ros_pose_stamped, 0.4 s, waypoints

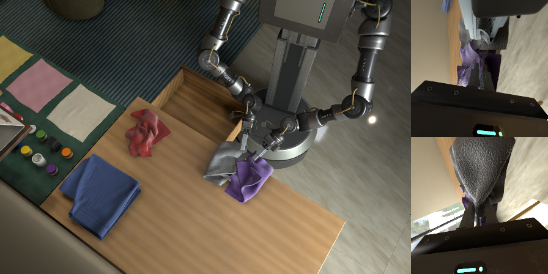R 561 -62 841, 87 13 -47, -47 -7 -88, 22. L 586 8 835, 77 -43 -47, -41 23 -88, 5. Base. Camera 1335 120 2482, -41 -20 -89, -38 92 -3
right_pose: {position: {x: 0.5614, y: -0.0620, z: 0.8410}, orientation: {x: -0.650, y: 0.560, z: -0.336, w: 0.389}}
right_gripper: {position: 0.0222}
left_pose: {position: {x: 0.5861, y: 0.0080, z: 0.8351}, orientation: {x: -0.432, y: 0.741, z: -0.444, w: 0.260}}
left_gripper: {position: 0.0054}
base: {forward: 0.0000, left: 0.0000, turn_left: 0.000}

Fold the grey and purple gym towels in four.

right_pose: {position: {x: 0.5415, y: -0.0664, z: 0.8420}, orientation: {x: -0.650, y: 0.560, z: -0.336, w: 0.389}}
right_gripper: {position: 0.0309}
left_pose: {position: {x: 0.5859, y: 0.0063, z: 0.8348}, orientation: {x: -0.432, y: 0.740, z: -0.445, w: 0.260}}
left_gripper: {position: 0.0035}
base: {forward: 0.0001, left: 0.0000, turn_left: 0.000}
